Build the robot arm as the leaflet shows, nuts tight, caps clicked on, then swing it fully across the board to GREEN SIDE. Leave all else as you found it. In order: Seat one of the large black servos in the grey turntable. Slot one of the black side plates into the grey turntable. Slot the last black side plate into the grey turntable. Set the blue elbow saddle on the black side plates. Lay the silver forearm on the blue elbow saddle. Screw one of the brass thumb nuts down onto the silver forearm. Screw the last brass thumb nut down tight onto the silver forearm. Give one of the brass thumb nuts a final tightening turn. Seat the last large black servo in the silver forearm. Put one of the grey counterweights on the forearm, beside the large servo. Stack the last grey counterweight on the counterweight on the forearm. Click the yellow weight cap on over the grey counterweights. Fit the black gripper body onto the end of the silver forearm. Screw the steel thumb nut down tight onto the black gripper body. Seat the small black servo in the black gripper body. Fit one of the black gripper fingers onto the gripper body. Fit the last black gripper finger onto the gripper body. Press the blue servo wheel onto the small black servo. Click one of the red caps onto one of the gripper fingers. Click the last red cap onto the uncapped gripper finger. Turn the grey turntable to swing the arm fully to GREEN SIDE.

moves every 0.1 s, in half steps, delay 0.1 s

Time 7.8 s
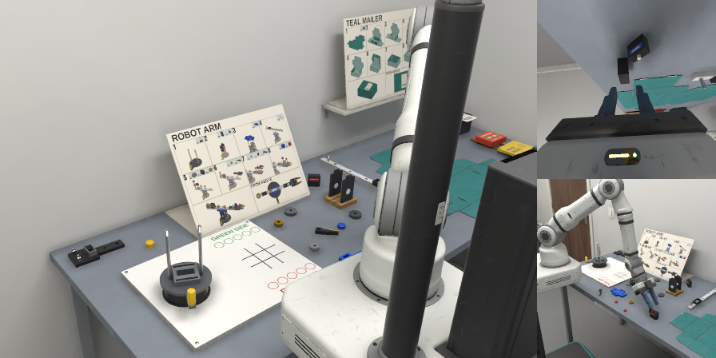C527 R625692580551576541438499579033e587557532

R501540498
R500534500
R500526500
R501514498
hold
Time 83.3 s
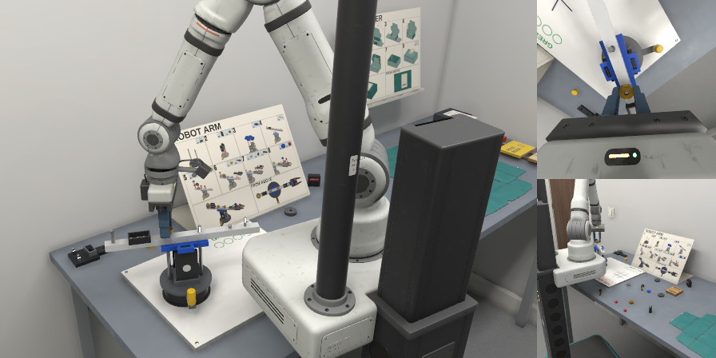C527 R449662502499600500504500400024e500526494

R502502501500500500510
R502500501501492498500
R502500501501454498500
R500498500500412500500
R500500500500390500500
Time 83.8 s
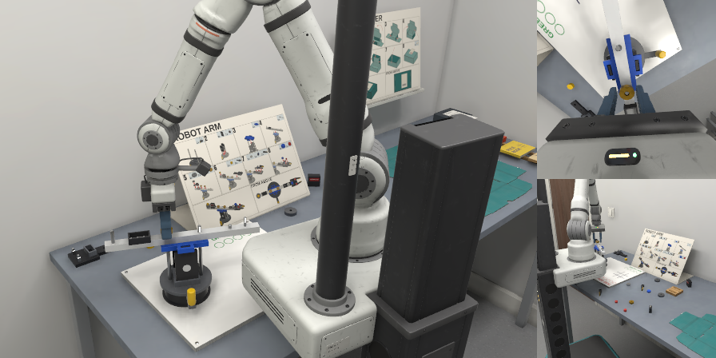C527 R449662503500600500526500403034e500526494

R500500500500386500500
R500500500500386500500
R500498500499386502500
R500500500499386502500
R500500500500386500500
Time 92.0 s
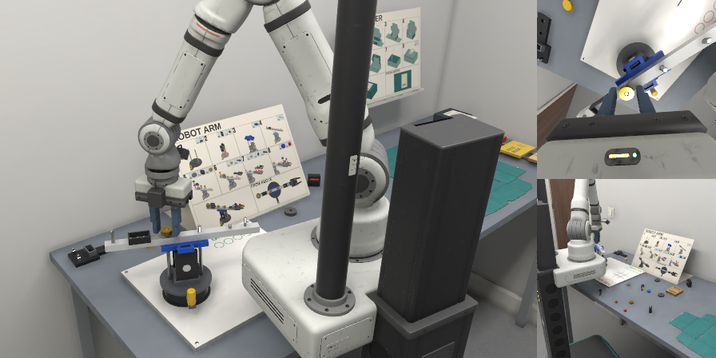C527 R449662503499600501599501484035e500526494

R500500500500386500500
R500500500500386500500
R500500500500386500500
R500500500500386500500
R500500500500386500500
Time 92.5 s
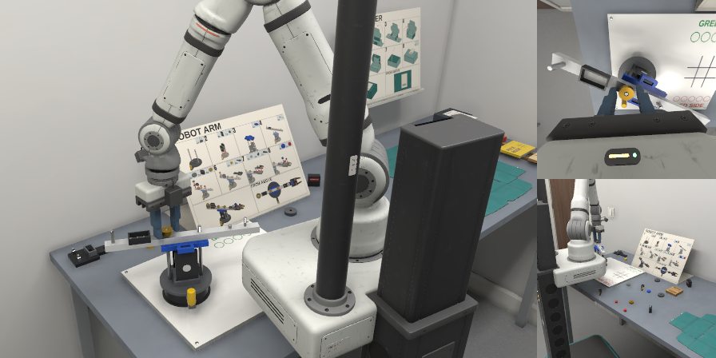C527 R449662503499600500563500578035e500526494

R500500500500388500500
R500500500500388500500
R500498500500386500500
R500498500500386500500
R500500500500386500500
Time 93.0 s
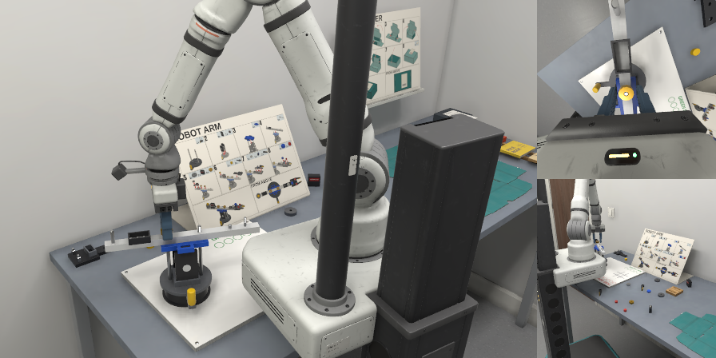C527 R449662503499600500465500594035e500526494

R500500500500386500500
R500500500500386500500
R500500500500386500500
R500500500500386500500
R500500500499386502500
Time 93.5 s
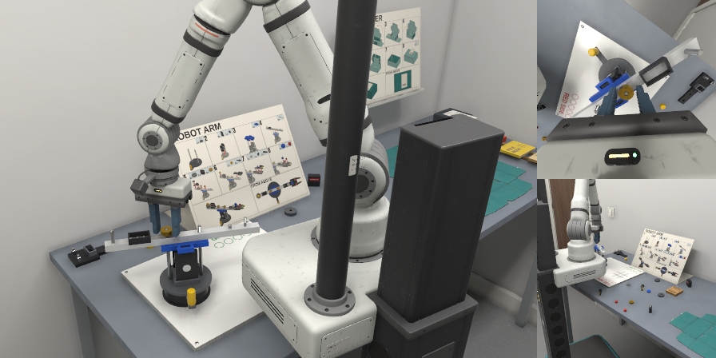C527 R449662503500600500401500516035e500526494

R500500500499386502500
R502498501500386500500
R500498500500386500500
R500500500499394502500
R500500500499434502500
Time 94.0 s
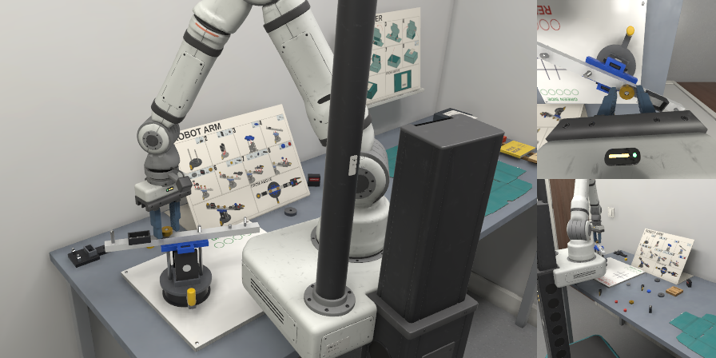C527 R449662503500600500437500422035e500526494

R500500500500476500500
hold
R500500500500500500500
hold
hold
R500500500500500500465
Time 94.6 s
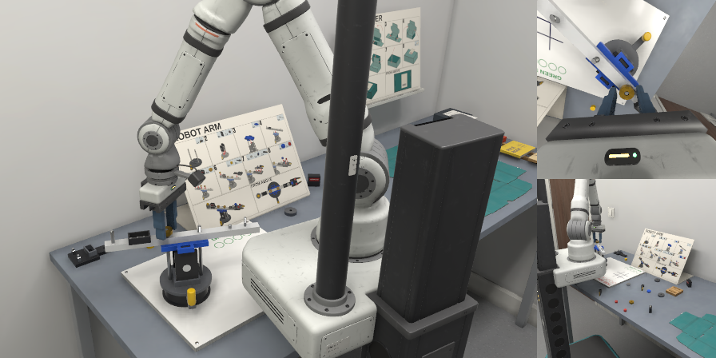C527 R449662503500600500463500407035e500526494

hold
hold
hold
R502498501500508500500
R502500501500546500500
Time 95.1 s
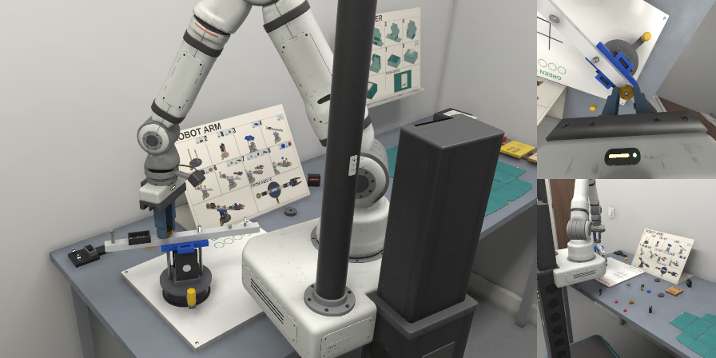C527 R449662502500600500463500407024e500526494

R502500501500588500500
R502500501500610500500
R502500501501614498500
R500500500501614498500
R500500500500614500500
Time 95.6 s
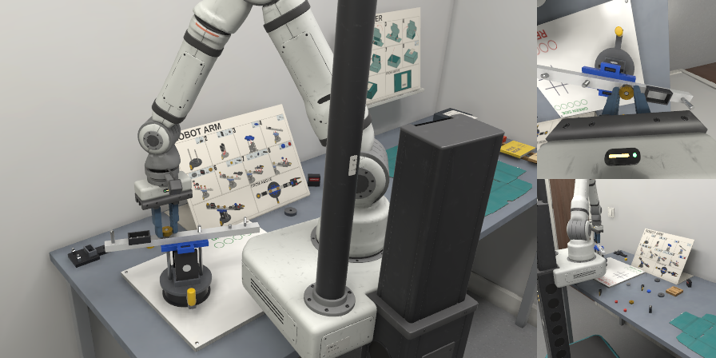C527 R449662503499600500410499457024e500526494

R500500500501614498500
R500500500501614498500
R500500500500614500500
R500500500500614500500
R500500500500614500500
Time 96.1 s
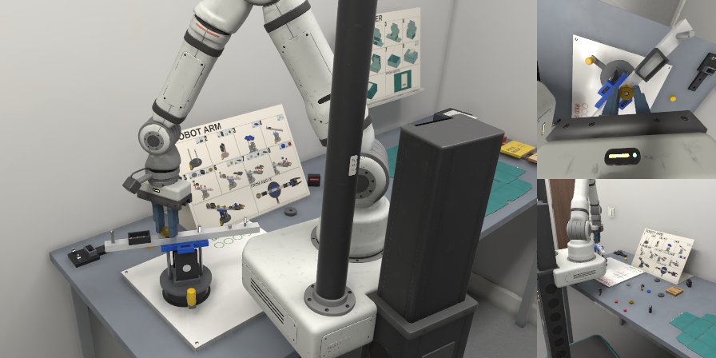C527 R449662503499600500418499557024e500526494

R500500500500614500500
R500500500500614500500
R499500502500614500500
R499500502500614500500
R499500502500614500500
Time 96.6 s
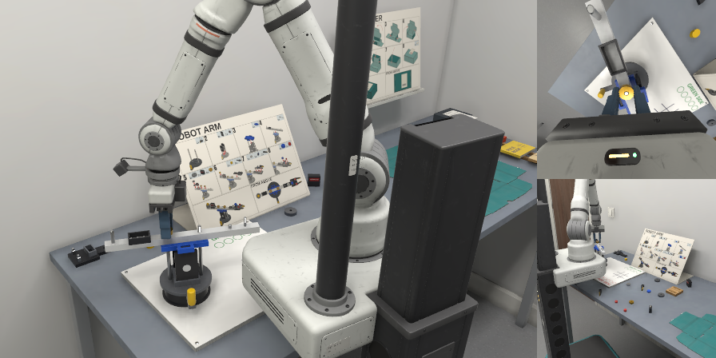C527 R449662502499600500508500600024e500526494

R499500502500614500500
R499500502500614500500
R499500502500614500500
R499500502500614500500
R499500502500614500500
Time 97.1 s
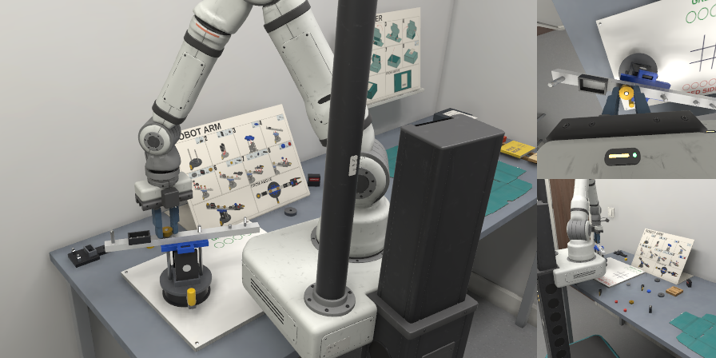C527 R449663502499600501590501543024e500526494

R501500503500614500500
R501500503500614500500
R501500503500614500500
R501500503500614500500
R501500503500614500500
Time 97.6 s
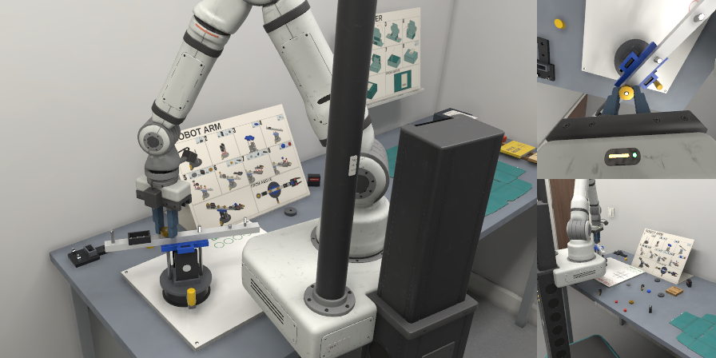C527 R449663502499600501582501443024e500526494

R501500503500614500500
R502500501500606500500
R502500501500568500500
R502500501498526499500
hold
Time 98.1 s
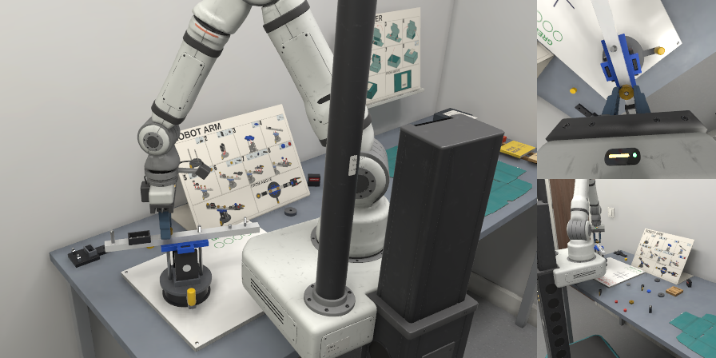C527 R449663502499600500505501400024e500526494

hold
R502500501500500500510
hold
hold
hold
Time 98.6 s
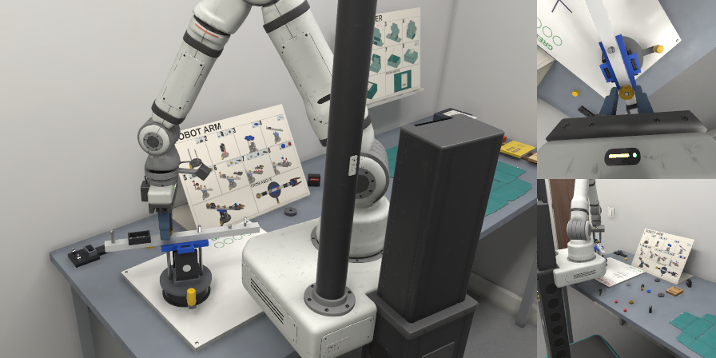C527 R449663503499600500503500400034e500526494

R500500500500492500500
R500500500500452500500
R500498500500410500500
R500498500500390500500
R500500500500386500500
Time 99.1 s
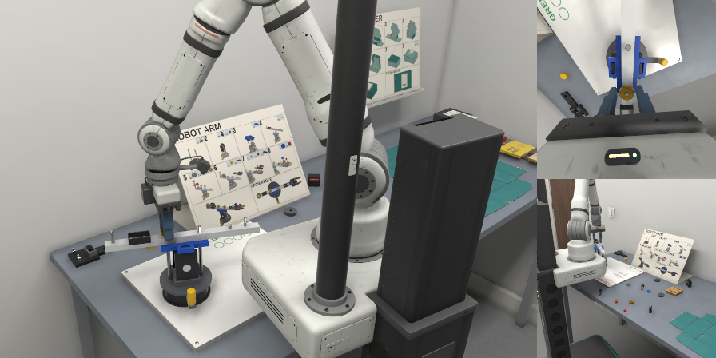C527 R449663503500600500545501411034e500526494

R500500500500386500500
R500500500500386500500
R500500500500386500500
R500500500498386499500
R500500500498386499500
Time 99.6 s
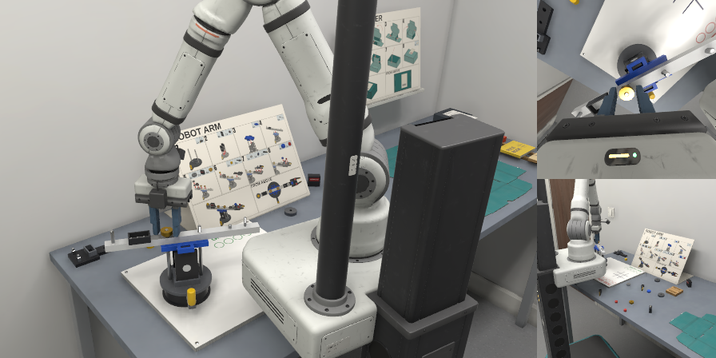C527 R449663503499600501600501495034e500526494

R500500500500388500500
R500500500499388502500
R500498500500386500500
R500498500500386500500
R500500500500386500500
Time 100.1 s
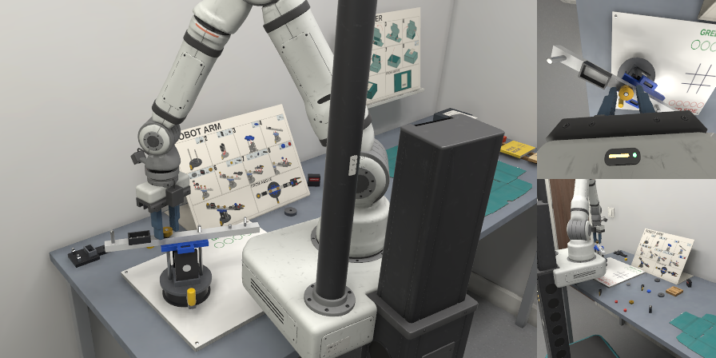C527 R449663503499600500555500584034e500526494

R500500500500386500500
R500500500500386500500
R500500500500386500500
R500500500500386500500
R500500500500386500500
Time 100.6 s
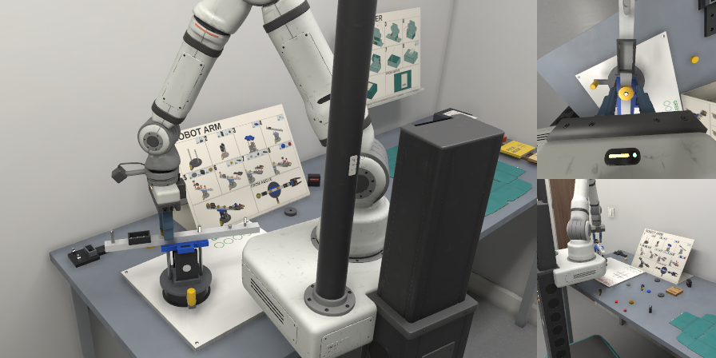C527 R449663503499600500455500589034e500526494

R500500500500386500500
R500500500500386500500
R500498500499386502500
R500498500499386502500
R502500501500386500500
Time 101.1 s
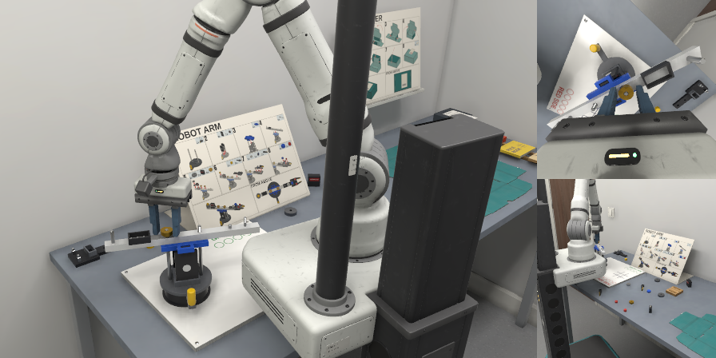C527 R449663503499600500400499506034e500526494

R500500500500386500500
R500500500500386500500
R500500500500386500500
R501500498500394500500
R500500500500434500500
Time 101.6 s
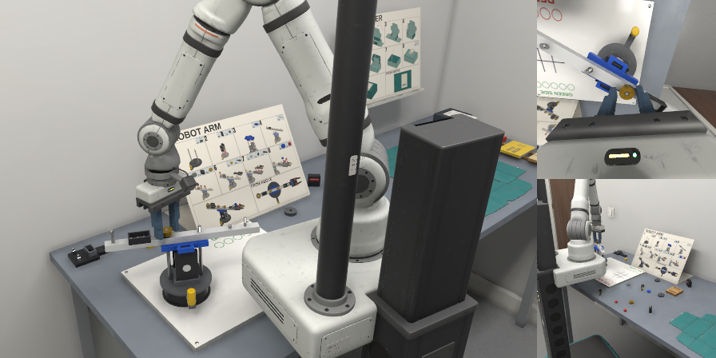C527 R449663503500600500445500416034e500526494

R500500500500476500500
hold
hold
R500498500500500500466
hold
hold
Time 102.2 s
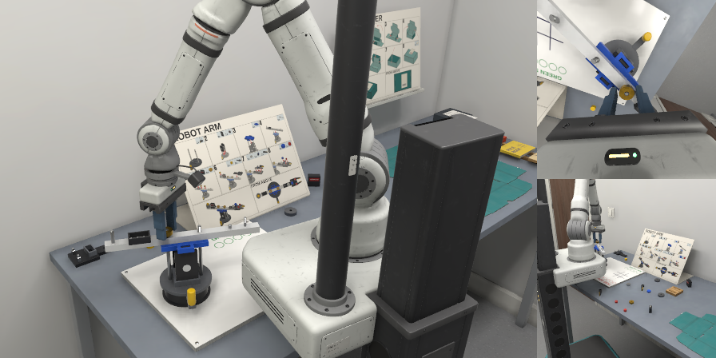C527 R449663503500600500463500407028e500526494

hold
R502500501500508500500
R502500501500546500500
R502500501500588500500
R500500500500610500500
